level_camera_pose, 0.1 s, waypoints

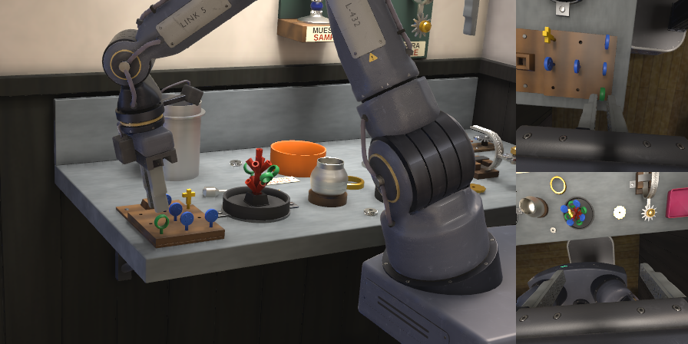R 414 171 1458, 0 100 0, 89 0 46, 110. L -126 430 1221, 19 98 10, 47 0 -88, 14. Base. Camera 499, 2 29 96, 100 -6 0
R604543614500600500589500546110 L468607555519598510547500412014 B500500500

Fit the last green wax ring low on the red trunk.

R604543615500600500589500546110 L469610555518598510548500412014 B500501500
